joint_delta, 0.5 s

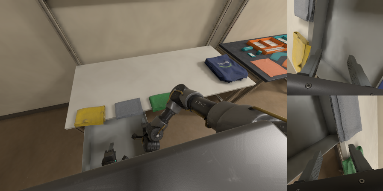R joints 55 7 -133 106 -25 -101 68, 385 -84 875, 82 0 -58, 58 0 82, 56. L joints -44 -8 -21 119 22 -26 -109, 269 142 877, 73 0 -68, -68 0 -73, 53. Torso joints 917. Base. Head -14 54. Camera 121 -18 1603, 56 -14 -81, -25 -97 0

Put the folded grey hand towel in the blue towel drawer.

R526480478455500535526503 L634522433423583501520504 B500500500 E500500
